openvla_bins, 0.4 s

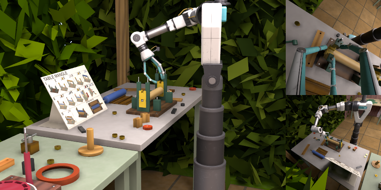R 108 -98 2439, 49 87 0, -39 22 -89, 51, tips 0 -32 199, 28 16 200, -28 15 199. Base. Camera 634, -1 -97 -24

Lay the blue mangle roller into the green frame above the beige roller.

125 70 114 126 124 128 79 128 125 128 131 129 128 127 130 128 128 128 128
